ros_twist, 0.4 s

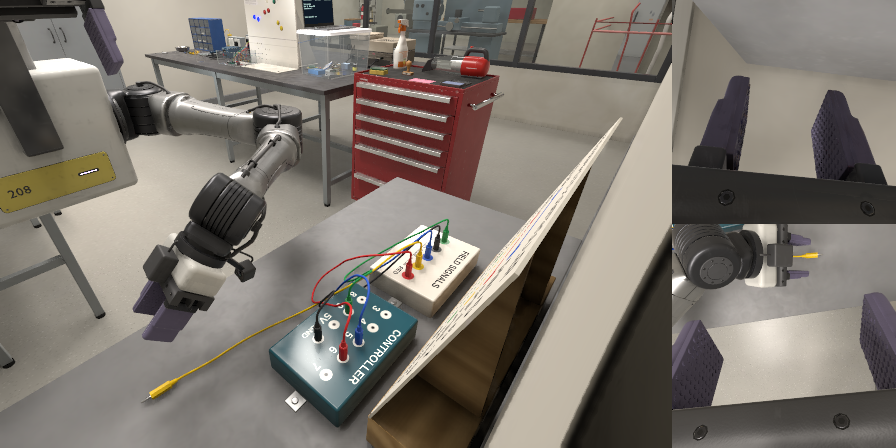R 521 -11 429, 42 0 -91, 0 -100 0, 94. L 577 -24 129, -14 -70 -71, 98 -19 0, 44. Camera 961 -95 481, -56 62 -55, 75 67 0

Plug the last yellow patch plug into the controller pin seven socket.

right_twist: {linear: {x: 0.000, y: 0.000, z: 0.000}, angular: {x: 0.00, y: 0.00, z: 0.00}}
right_gripper: {position: 0.094}
left_twist: {linear: {x: 0.014, y: -0.030, z: -0.120}, angular: {x: -0.51, y: 0.05, z: 0.38}}
left_gripper: {position: 0.044}
